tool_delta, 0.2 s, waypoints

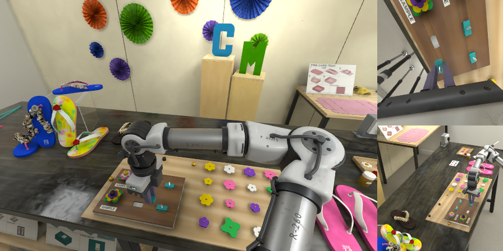R -118 461 327, 1 100 -1, 33 0 94, 15. Base. Camera 555, 0 53 85, 100 0 0

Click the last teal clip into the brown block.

R544499510499501486485 B500500500
